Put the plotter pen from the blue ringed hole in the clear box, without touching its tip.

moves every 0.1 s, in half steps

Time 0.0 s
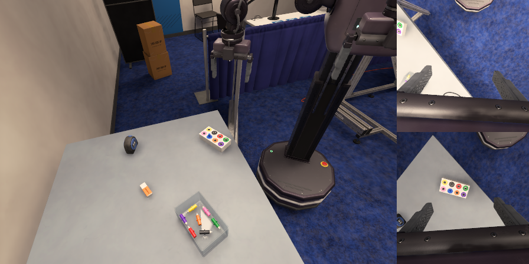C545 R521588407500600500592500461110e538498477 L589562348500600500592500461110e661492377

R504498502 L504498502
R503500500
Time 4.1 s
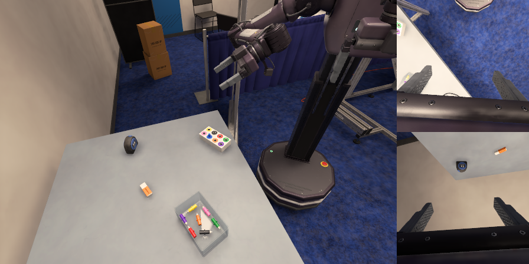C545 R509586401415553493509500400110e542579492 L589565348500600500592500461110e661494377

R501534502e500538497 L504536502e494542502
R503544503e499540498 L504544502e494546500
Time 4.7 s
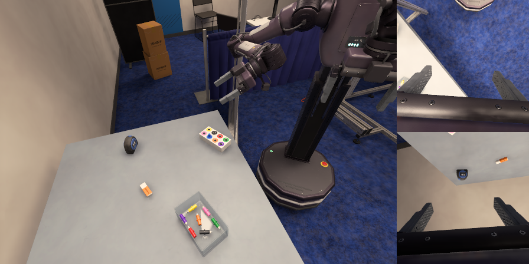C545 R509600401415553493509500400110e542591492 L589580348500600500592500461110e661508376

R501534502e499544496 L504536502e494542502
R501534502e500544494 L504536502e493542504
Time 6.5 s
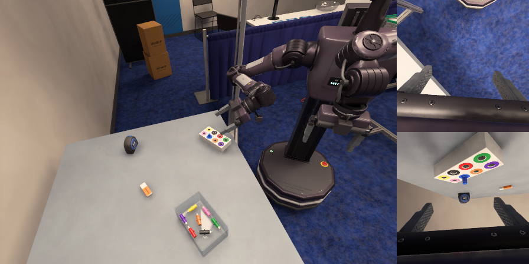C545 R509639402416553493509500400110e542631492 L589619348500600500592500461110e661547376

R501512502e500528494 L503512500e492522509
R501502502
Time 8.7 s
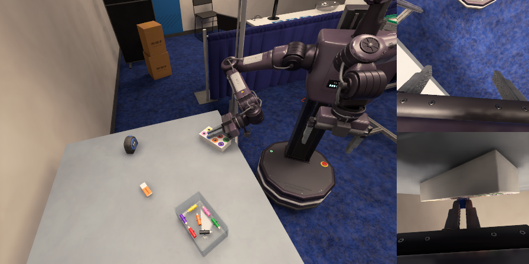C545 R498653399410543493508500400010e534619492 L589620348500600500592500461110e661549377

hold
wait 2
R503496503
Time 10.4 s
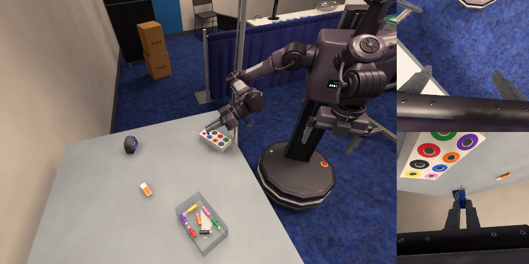C545 R496637391415551488503483402010e541638482 L589620348500600500592500461110e661549377

R486478428470508481500
R486482428470510481500
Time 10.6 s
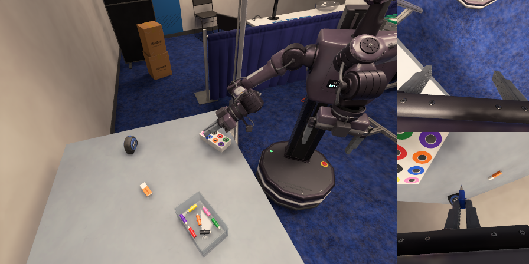C545 R494635382419556485498472404010e542644472 L589620348500600500592500461110e661549377

R486486428472510479500
R486490428473510478500
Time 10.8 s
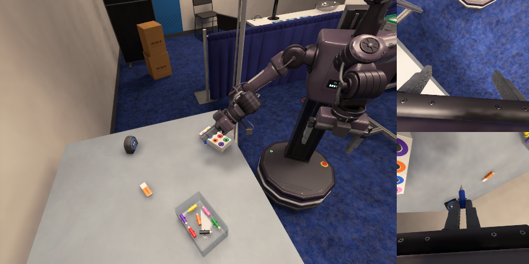C545 R492633374423561482492463408010e543646461 L589620348500600500592500461110e661549377

R486492428475510479500
R486496428475512479500
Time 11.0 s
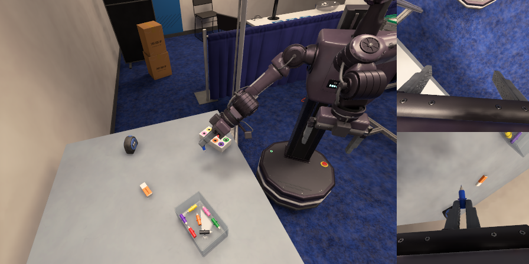C545 R490633366427565479485455412010e544647451 L589620348500600500592500461110e661549377

R485498426473514478500
R485500426475514477500
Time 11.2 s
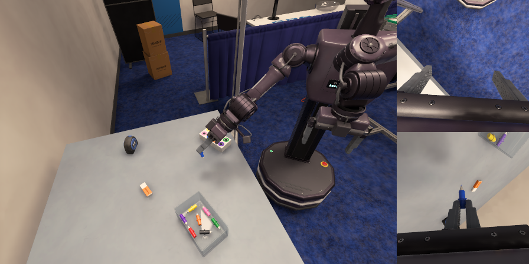C545 R488633357432569477476449418010e546645442 L589620348500600500592500461110e661549377

R486502428476514475500
R486506428476516475500
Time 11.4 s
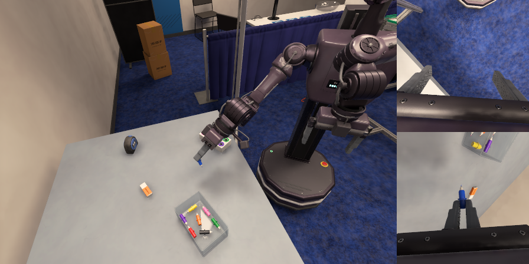C545 R486633349438574474466445424010e548643433 L589620348500600500592500461110e661549377

R486508428478516477500
R486508428478516477500
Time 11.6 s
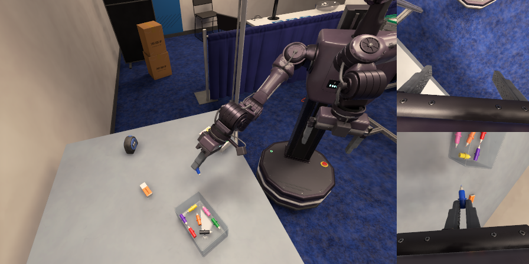C545 R485634343442576472459443429010e550640425 L589620348500600500592500461110e661549377

R485510429479518476500
R485514429481518474500
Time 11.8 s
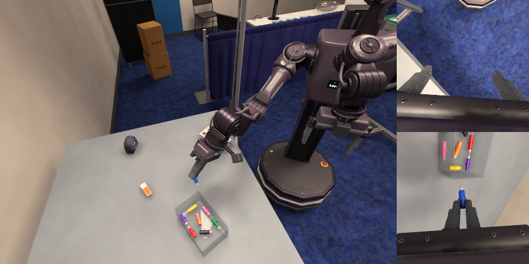C545 R483635332448580469447442438010e553634417 L589620348500600500592500461110e661549377

R486516431482518473500
R487520432484518475500
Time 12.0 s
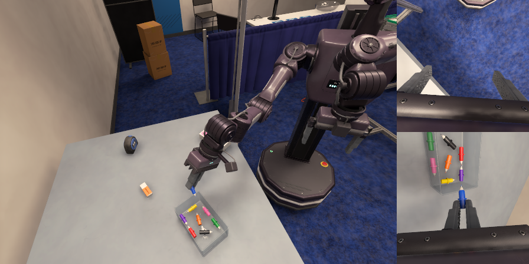C545 R481637324455583467437444446010e555627410 L589620348500600500592500461110e661549377

R488520439485518479500
R490520451487514482500
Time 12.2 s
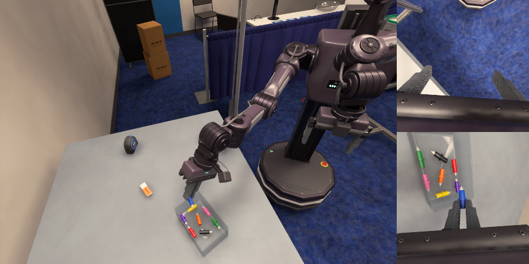C545 R480639317460585465429447453010e556617404 L589620348500600500592500461110e661549377

R495514470491510487500
R501506492
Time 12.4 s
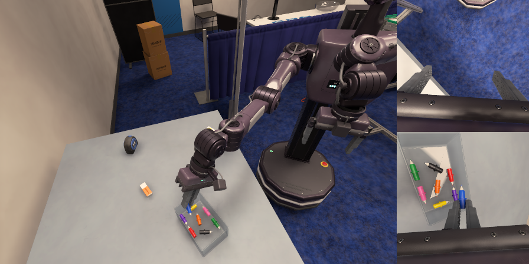C545 R479641312463586464425450457010e556607402 L589620348500600500592500461110e661549377

hold
R504502507
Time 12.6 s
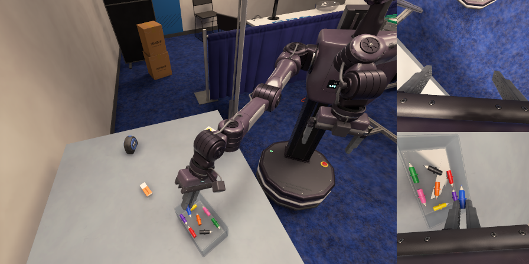C545 R479641312464586464424450458010e556607402 L589620348500600500592500461110e661549377

hold
R505506506499500498500
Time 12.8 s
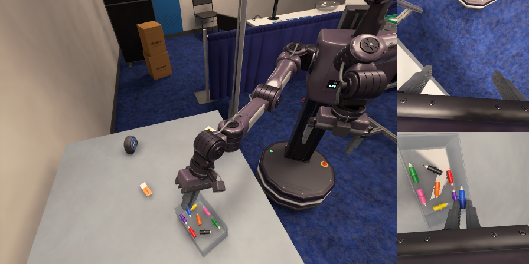C545 R479641312464586464424450458010e556607402 L589620348500600500592500461110e661549377

R505516506500496497500
R507528505500494497500
